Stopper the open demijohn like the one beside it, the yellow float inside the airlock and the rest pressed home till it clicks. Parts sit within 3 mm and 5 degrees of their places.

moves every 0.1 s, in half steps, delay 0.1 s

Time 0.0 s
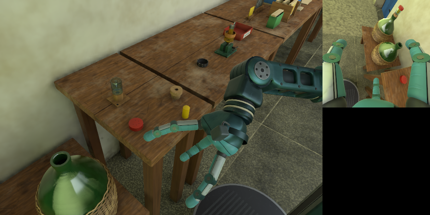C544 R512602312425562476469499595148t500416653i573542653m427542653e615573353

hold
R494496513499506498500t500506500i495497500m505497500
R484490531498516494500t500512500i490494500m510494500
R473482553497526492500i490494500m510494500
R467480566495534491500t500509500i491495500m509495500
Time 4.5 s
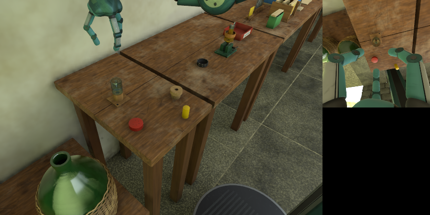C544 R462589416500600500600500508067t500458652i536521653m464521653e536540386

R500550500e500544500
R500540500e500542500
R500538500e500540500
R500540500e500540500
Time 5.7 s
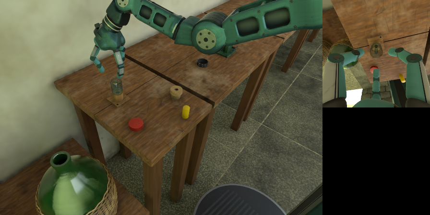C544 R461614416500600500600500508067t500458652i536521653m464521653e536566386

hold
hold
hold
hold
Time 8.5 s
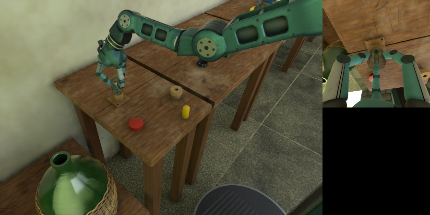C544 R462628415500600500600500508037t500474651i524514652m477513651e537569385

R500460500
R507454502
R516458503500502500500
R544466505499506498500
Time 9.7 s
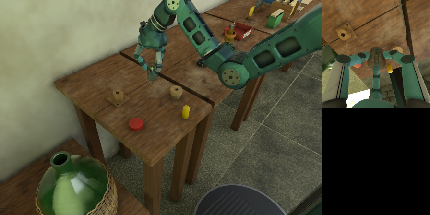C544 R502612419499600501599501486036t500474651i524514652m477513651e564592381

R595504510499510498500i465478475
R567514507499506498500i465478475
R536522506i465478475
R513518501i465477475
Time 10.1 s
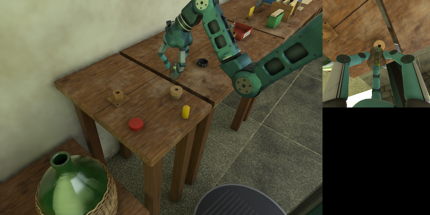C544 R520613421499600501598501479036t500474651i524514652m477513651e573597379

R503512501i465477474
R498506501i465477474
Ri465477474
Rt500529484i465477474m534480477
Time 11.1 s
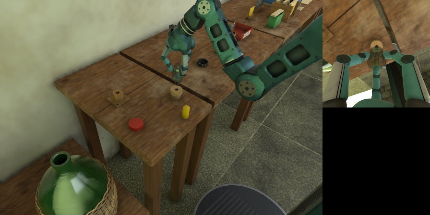C544 R520617421500600500598500479036t500474651i524514652m477513651e574598378

R502534499i464476474
R502532499i464476474
R500534500i464476474
R500540500i465476474
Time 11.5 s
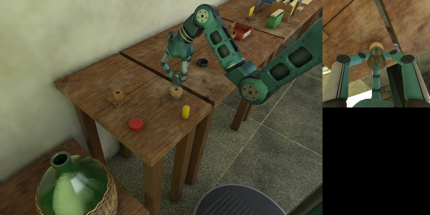C544 R520624421500600500598500479036t500474651i524514652m477513651e577599375

R502540499497500499500i465476474
R502534499i465476474
R502538499497500497500i464476473m535479476
R502548499t500529484m536479474
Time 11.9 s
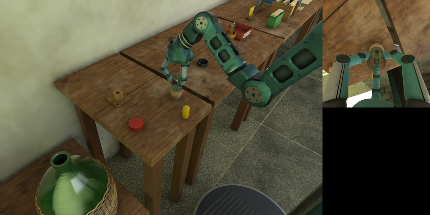C544 R520628421499600500598501479036t500474651i524514651m477513650e578600374

R502548499
hold
R502544499
hold
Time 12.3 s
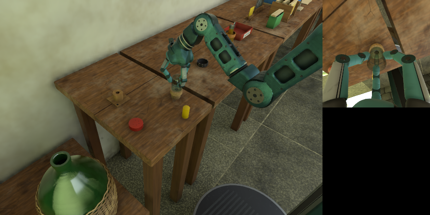C544 R521629421499600500598501479036t500474650i524514650m478513649e578600374

hold
R502544499
R502546499
hold
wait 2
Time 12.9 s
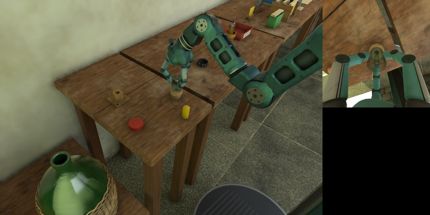C544 R521629421499600501598501479036t500474650i524514650m478513649e578600374

R500520500497500497500
R499496503499500498500
R499480503
R498464501
R502442499
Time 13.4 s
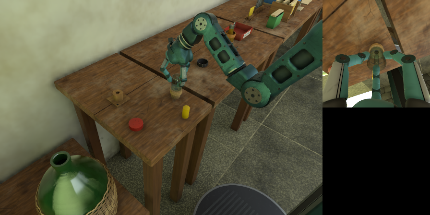C544 R520627422500600500598500479036t500474650i524514651m478513650e577600375

R503434497
R502442499
R498458501
R499478503
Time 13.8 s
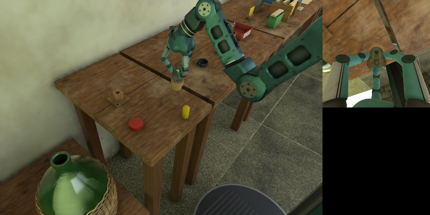C544 R521615421500600500598500479036t500474650i524514651m478513650e573597379

R500492500
hold
hold
hold
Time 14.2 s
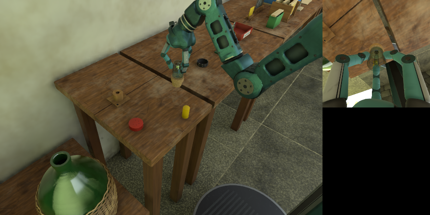C544 R521613421500600500598500479036t500474650i524514651m478513650e573597380

hold
B500500503
R500500500 B501500511
B502500523
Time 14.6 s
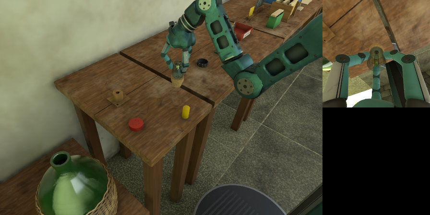C544 R520613421500600500598500480036t500474650i524514651m478513650e572597379

B504500535
R497500499 B505500546
B505500555
R498500499 B506500564
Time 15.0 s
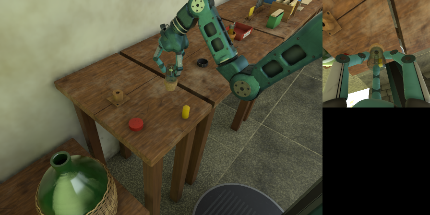C544 R510613412500600500600500490036t500474650i524514651m478513650e566597375

B507500570
R500500498 B507501576
B507501580
B508501582
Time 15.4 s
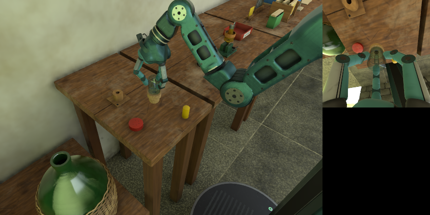C544 R495613391500600500599500511036t500474650i524514651m478513650e556597366

B508501582
B508501581
B508501578
B507501573
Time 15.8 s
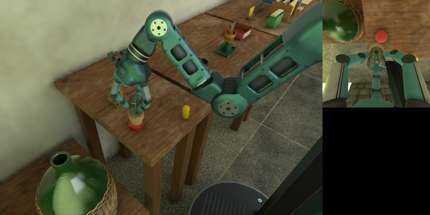C544 R482613364500600500594500534036t500474650i524514651m478513650e548597355

B506501567
B505500559
B505500551
B504500541
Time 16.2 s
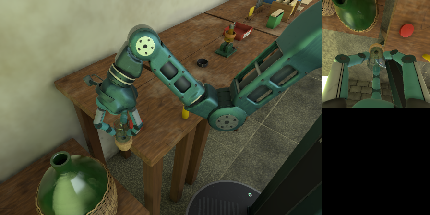C544 R477613341500600500586500551036t500474650i524514651m478513650e544597345

B503500530
R499500502 B502500519
hold
R500498504
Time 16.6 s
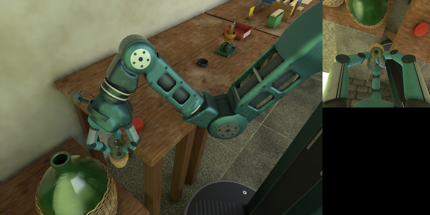C544 R476613331500600500582500558036t500474650i524514651m478513650e543597341

R501498503
hold
hold
R480500503500504500500
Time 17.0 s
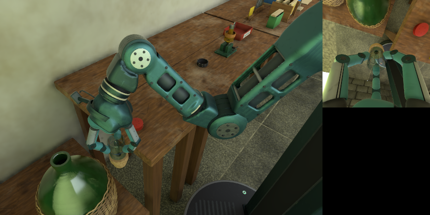C544 R477613331500600500582500558036t500474650i524514651m478513650e543597341

R457500510500506500500
R429498516500510500500
R412500518500512500500
R402500520500514500500
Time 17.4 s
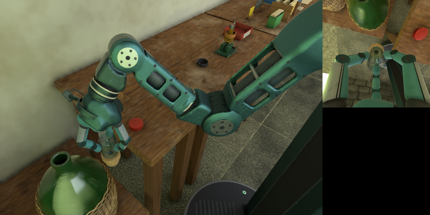C544 R466613333500600500585500553036t500474650i524514651m478513650e534591342

R401500522499516502500
R401498522501514503500
R409498521501512503500
R427498516
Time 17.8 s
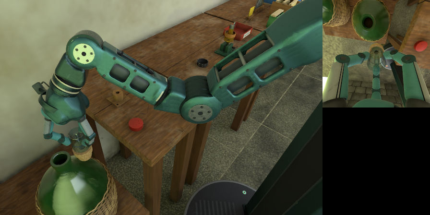C544 R446613338501600500590499545036t500474650i524514651m478513650e521580343

R447498511
R470498505
hold
R500500500
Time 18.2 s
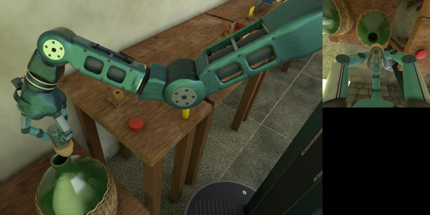C544 R436613340500600500590500543036t500474650i524514651m478513650e516574344

hold
R500500500500502500500
hold
hold
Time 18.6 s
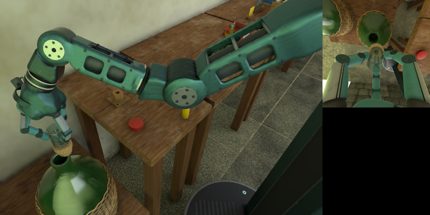C544 R436613340500600500591500542036t500474650i524514651m478513650e516574344

R487510503
R473520504
R466528505
R468532506
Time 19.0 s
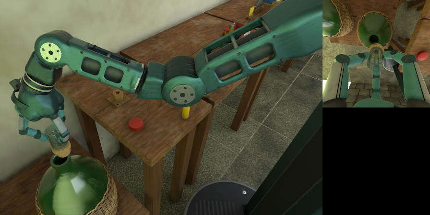C544 R433616340500600500591500542036t500474650i524514651m478513650e513571344

R478534504
R490530502
R498530499
R500530500
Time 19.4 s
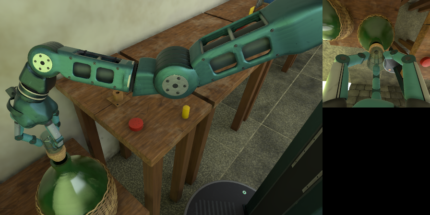C544 R429622341500600500591500542036t500474650i524514651m478513650e511568345

R500534500
R500536500
R502536501
R502532501501500498500
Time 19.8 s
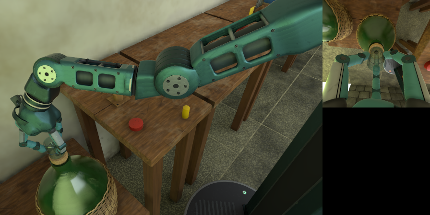C544 R429629341500600500591500542036t500474650i524514650m478513649e511568345

R504536500500500496500
R502544501
R504546502
hold
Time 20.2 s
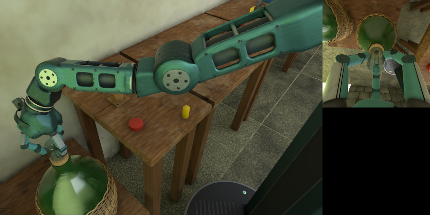C544 R429630340499600500591501542036t500474650i524514650m478513649e509565345

hold
R501522503500500496500
R501502503501500498500
R499496502
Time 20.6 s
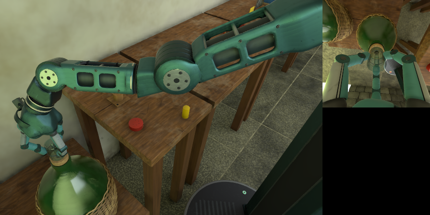C544 R429630340499600500591501542036t500474650i524514650m478513649e511567345

R499492502
hold
hold
Rt500523489i470483482m528484483
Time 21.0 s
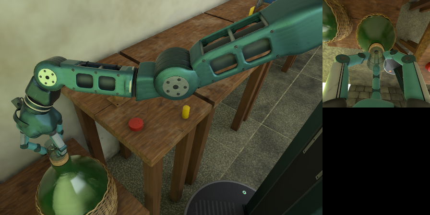C544 R429630340500600500591500542036t500474650i524514651m478513650e511568345

Rt500508497i489494496m510494496
Rt500499500i500500501m500500501
Rt500499500i501500500m499500500
Rt500499500i501501500m499500500
Rt500498500i501501499m499500499
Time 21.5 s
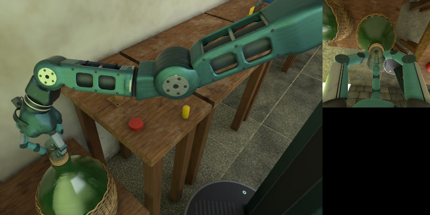C544 R429629341500600500591500542041t500471651i526515652m475514651e511568345

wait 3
Rm501499499
hold
hold
R502478501t500497500i503502501m497502500
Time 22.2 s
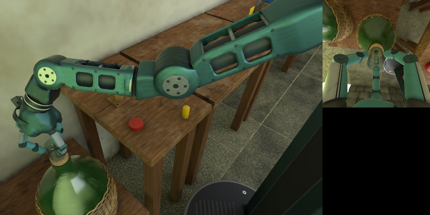C544 R429629341500600500591500542044t500470651i527515651m474515650e511568345

R502456501t500495501i504502501m495503501
R505452503t500495501i505503501m494503502
R513462505t500496501
R536474518
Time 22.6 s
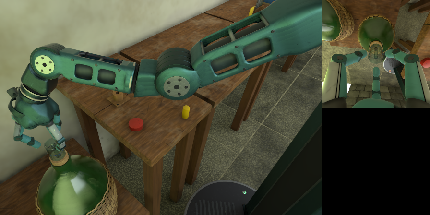C544 R430620341499600500591500542055t500465652i531518652m469518652e512569345

R560484533t500502501i498499501m501499501
R581494544498508499500t500504500i497498500m504498500
R594500550498516499500t500505500i496498500m504498500
R600506551501520498500t500504499i496498499m504498499
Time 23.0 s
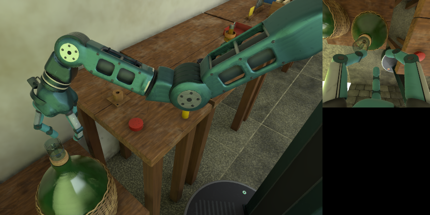C544 R445618349499600500593501537050t500467652i529517652m471517652e524583348

R601508553501520498500t500514496i483490494m516491494
R599508553501522498500t500502500i498499500m502499500
R599508553499522497500t500510497i488493496m513493496
R599508553499520497500t500493502i507504503m493504503
